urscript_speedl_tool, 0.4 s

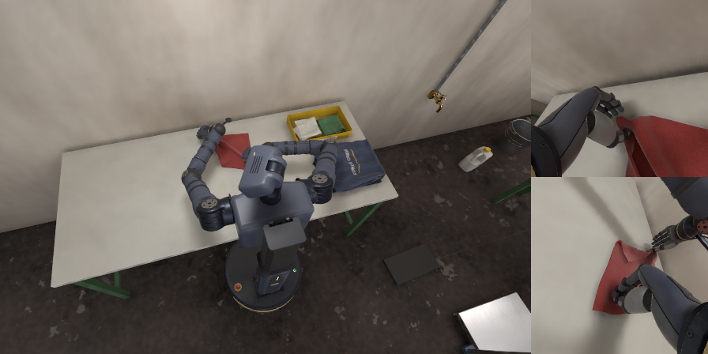R -32 1352 872, 3 99 14, -97 -1 24, 0, tips 14 44 123, 22 51 126, 5 50 125, -13 47 122, -27 49 109. L -287 1339 1039, -9 99 7, 79 12 -60, 33, tips 15 -23 124, 21 -71 126, 4 -71 125, -12 -71 122, -28 -73 109. Base. Camera 2170, 4 87 50, 100 -5 0

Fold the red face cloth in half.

speedl(in_tool([0.000, 0.000, 0.000, 0.00, 0.00, 0.00]), a=5) # right
rq_move(255) # right
set_thumb([0.000, 0.000, 0.000]) # right
set_index([0.000, 0.000, 0.000]) # right
set_middle([0.000, 0.000, 0.000]) # right
set_ring([0.000, 0.000, 0.000]) # right
set_little([0.000, 0.000, 0.000]) # right
speedl(in_tool([0.002, -0.023, -0.005, 0.12, 0.01, 0.02]), a=5) # left
rq_move(115) # left
set_thumb([0.000, 0.022, 0.000]) # left
set_index([0.000, -0.023, 0.000]) # left
set_middle([0.000, -0.023, 0.000]) # left
set_ring([0.000, -0.023, 0.000]) # left
set_little([0.000, -0.023, 0.000]) # left
set_base([0.000, 0.000, 0.000])
